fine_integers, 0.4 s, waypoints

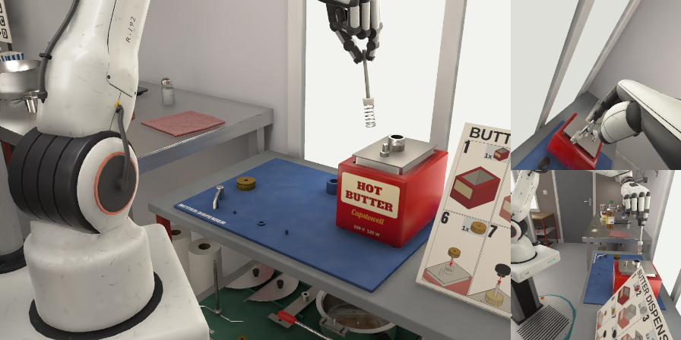R 645 312 362, 25 -10 -96, 62 -75 24, 0, tips 21 55 176, 24 78 178, 9 64 89, -15 60 80, -31 59 72. Base. Camera 69 -598 552, 32 86 -39, 94 -35 -3
64513,31237,36161,27577,10224,2958,0,2127,5512,17642,2386,7832,17843,909,6362,8936,-1454,6009,7977,-3104,5941,7236,0,0,0

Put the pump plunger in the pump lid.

65304,24735,37087,26817,10099,3152,0,2324,7004,17144,2590,6339,17315,905,6336,8945,-1484,6052,7934,-3039,5919,7286,7,-14,3
